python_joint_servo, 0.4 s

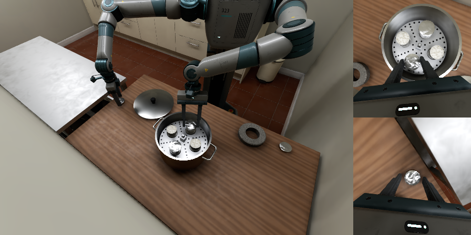R joints 65 91 -93 98 -94 62 -101, 394 -660 824, 0 1 -100, -94 -34 0, 74. L joints 99 -9 -112 85 80 -70 103, 607 -170 942, 34 3 -94, 8 -100 0, 56. Torso joints 743. Base. Camera 1054 -147 1586, -59 -12 -80, -16 99 -4
right.servo_j([1.130, 1.588, -1.622, 1.716, -1.637, 1.080, -1.769])
right.gripper.move(0.074)
left.servo_j([1.728, -0.165, -1.962, 1.482, 1.404, -1.227, 1.795])
left.gripper.move(0.056)
torso.move(0.743)
base.move(0.000, 0.000, 0.000)

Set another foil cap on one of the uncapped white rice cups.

right.servo_j([1.115, 1.580, -1.631, 1.706, -1.642, 1.054, -1.766])
left.servo_j([1.713, -0.167, -1.976, 1.481, 1.388, -1.214, 1.805])
left.gripper.move(0.055)
